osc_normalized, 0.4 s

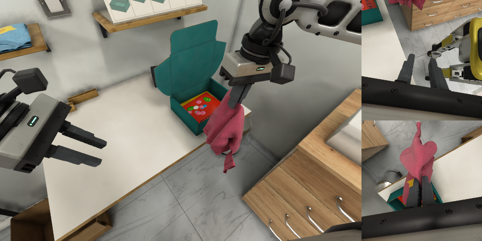R 380 -184 1079, -2 8 -100, -20 98 9, 4. L 284 133 1077, -6 -64 -77, -100 8 1, 29. Base. Head -8 50. Camera 116 -11 1348, 64 -9 -77, -14 -99 0

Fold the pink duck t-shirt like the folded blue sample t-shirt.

[-0.001, -0.003, -0.002, 0.000, 0.000, 0.000, 0.98, 0.000, 0.000, 0.000, 0.000, 0.000, 0.000, 0.48, 0.000, 0.000, -0.395, 0.000, 0.000]
